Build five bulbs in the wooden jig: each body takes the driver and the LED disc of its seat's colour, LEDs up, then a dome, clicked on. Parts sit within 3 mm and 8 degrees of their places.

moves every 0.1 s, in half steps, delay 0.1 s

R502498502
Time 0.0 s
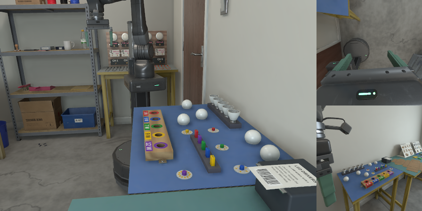C516 R420511562500600500404500471110e462420638

B500499501
B501495504
R500500502 B503490508
B504486512
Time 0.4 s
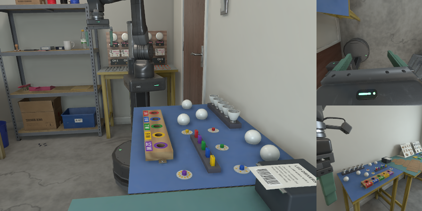C516 R420511561500600500405500469110e461420637

B505481516
B507476520
B509472523
B510468527
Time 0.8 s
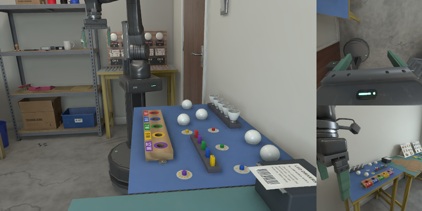C516 R418511552500600500407500464110e455420631

B511464531
B512460534
B513457537
B514453540
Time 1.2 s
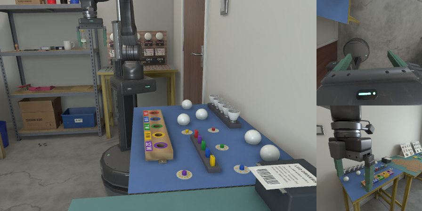C516 R417511538500600500411500454110e445420620

B516449543
B517446546
B518444548
B519441550
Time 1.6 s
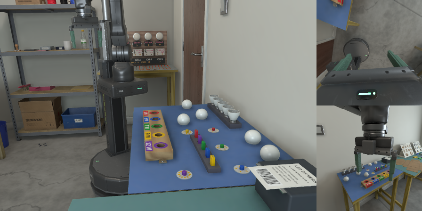C516 R417511520500600500417500444110e436420607

B520438553
B521436555
B521435556
B522433557
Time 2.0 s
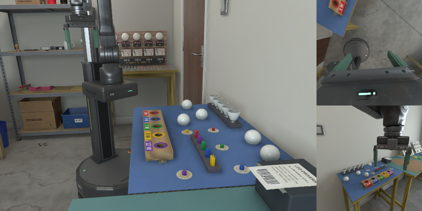C516 R420511494500600500429500430110e422420581

B522432558
B523431559
B523430560
B523430560
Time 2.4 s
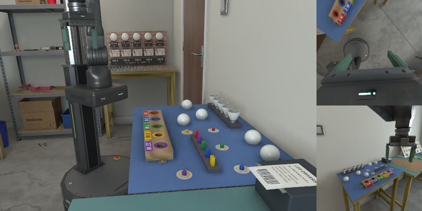C516 R429511469500600500443500418110e415420555

B523430560
B523430560
B523431559
B522432558
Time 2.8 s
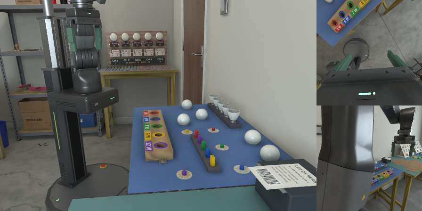C516 R442511446500600500459500409110e413420528

B522433557
B521435556
B521437555
B520438553
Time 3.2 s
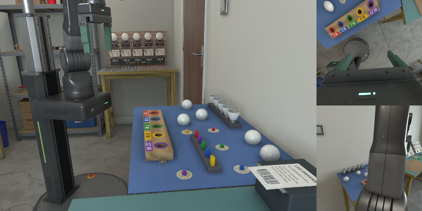C516 R456511429500600500473500404110e414420508

B519440550
B518443548
B517447546
B516450544
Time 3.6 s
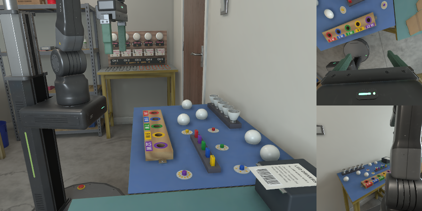C516 R474511412500600500490500400110e421420481

B515453540
B513456537
B512459534
B511463531
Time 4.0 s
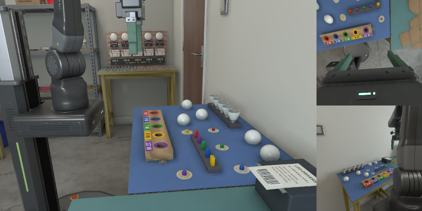C516 R487511404500600500501500400110e425420468

B510468527
B508473524
B507477520
B505481516
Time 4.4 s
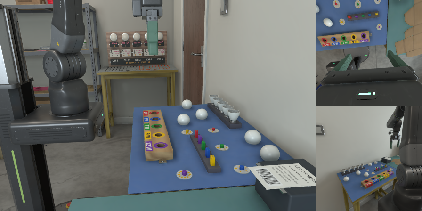C516 R498511399500600500509500400110e432420455

B504485512
B503490509
B501495505
hold
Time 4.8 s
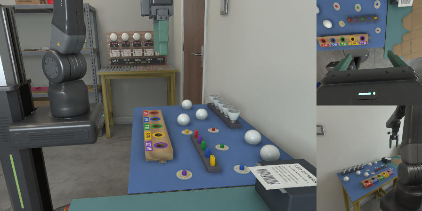C516 R502511397500600500512500401110e434420451

hold
hold
hold
R509504515500506500460
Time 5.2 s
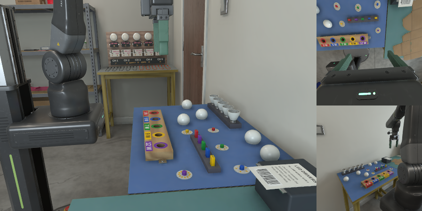C516 R502511397500600500512500401110e434420451

R520510531500512500460
R535518548500518500460
R548524562500526500500
R556530571500530500462
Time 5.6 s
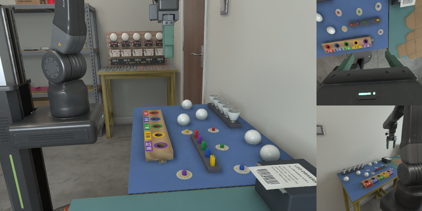C516 R509515406500600500498500400074e438421453

R557530575500530498500
R557530577500532498500
R557530577500532500500
R559530574500532500500
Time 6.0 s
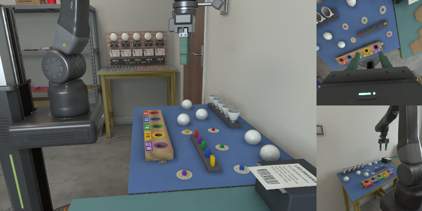C516 R522522423499600499474499403057e446423456

R559530574502532498500
R557530575502532498500
R557530575500530500500
R557532575500530500500
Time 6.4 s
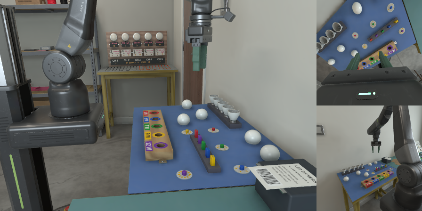C516 R536529439499600499452499412057e457427461

R554536573502528498500
R554540571502524498500
R553546567502520498500
R549554564500514500500
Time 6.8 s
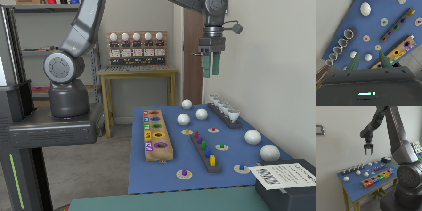C516 R548538455500600500436500423057e469433467

R546558561500510500500
R543560555502506498500
R535558548
R525546536
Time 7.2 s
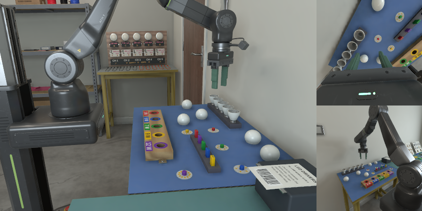C516 R558552467500600500432500426057e481442473

R517530523500500500500
R506512511
R500502502
R498498498
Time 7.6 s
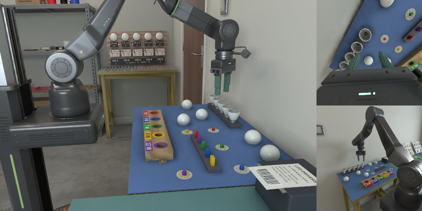C516 R561556470500600500432500426057e484445475

hold
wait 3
R496496501
hold
hold
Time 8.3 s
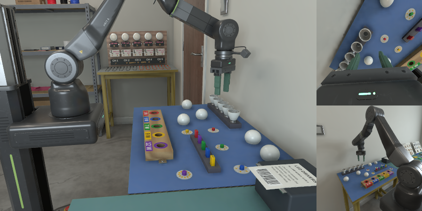C516 R560556470500600500432500426057e484445475

hold
R509508492
R520516486
R535528479
R542536476
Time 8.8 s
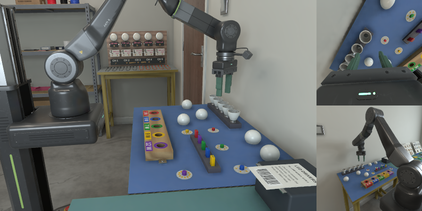C516 R564558468500600500432500426057e488449474

R536544477
R525546483
R511546492
R502546498
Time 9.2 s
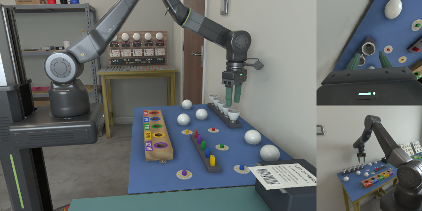C516 R571567464499600500432500426057e494456472

R498536500
R498524500
R498510500
hold
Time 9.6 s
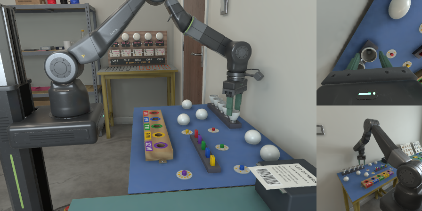C516 R571576464500600500432500426057e498461473

hold
R498498498500500500486
hold
hold
hold
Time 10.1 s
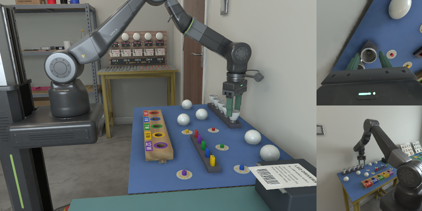C516 R571576464500600500432500426047e498461473

R498496500
R498480500
R498460500500500498496
R489440496
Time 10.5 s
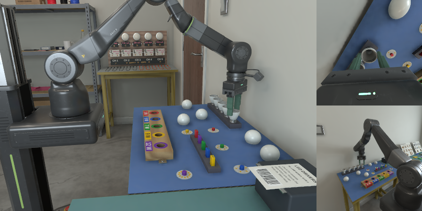C516 R571573464500600500432500426047e496458472

R476432490
R453446478
R429472467
R411490460
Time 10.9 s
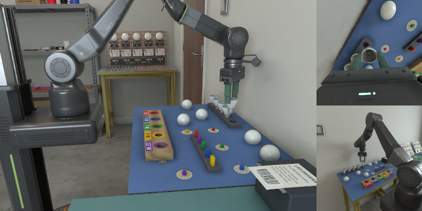C516 R564561460501600500432500426046e487447470

R404498457
R402500455
R402500455
R400500456
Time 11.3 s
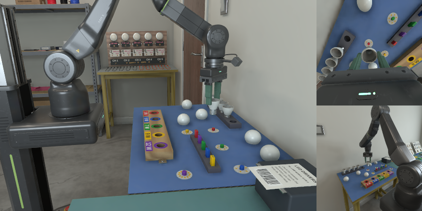C516 R546561452501600500432501426046e478440466

R400500456
R402500455
R402500455
R402500455
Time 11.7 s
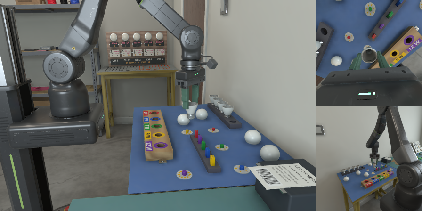C516 R521561441501600500432501426046e464430460

R404502457
R416508463
R433514470
R458524481
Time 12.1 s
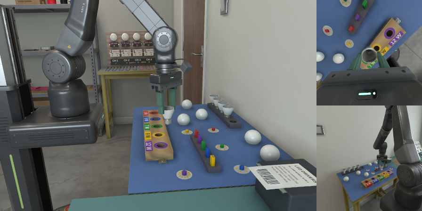C516 R502563432501600500432501426046e456427456

R480530493
R494520499
hold
hold
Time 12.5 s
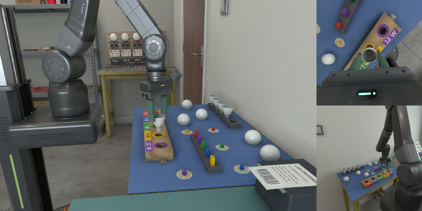C516 R498568430500600500432500426046e459428455

R498512500
R496524501
R498530500
R498528500
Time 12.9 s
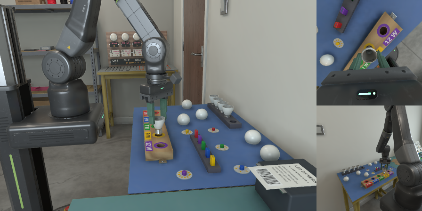C516 R498571430500600500432500426046e463431454

R498522500
R498516500500500500512
R498510500
hold
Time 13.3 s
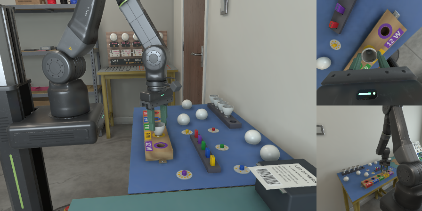C516 R498575430500600500432500426047e467433453

hold
R498494502
R498478502
R500460502
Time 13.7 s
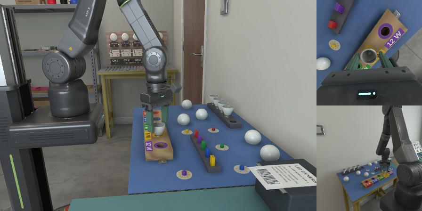C516 R498575430500600500432500426058e465432453

R510446512
R525444526
R549460546
R567482563
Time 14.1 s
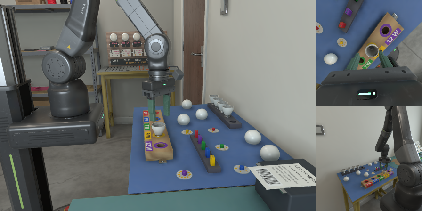C516 R502564434500600500432500426058e458428458

R576494571
R577498573
R577498573
R577498573
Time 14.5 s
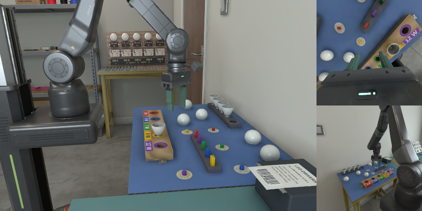C516 R519563450500600500432499426058e466431466

R579498573
R579498573
R577498573
R577496573
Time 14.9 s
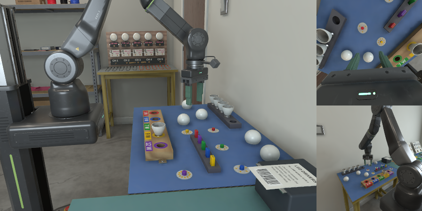C516 R537563466500600500432499426058e475438474

R577496573
R576498571
R576498571
R576498569
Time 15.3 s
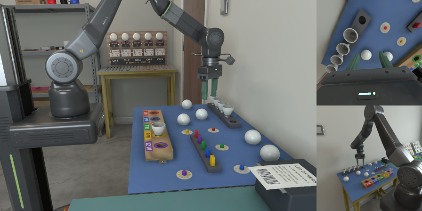C516 R554562482500600500432499426058e484447482

R564504561
R550514548
R530524529
R512528510
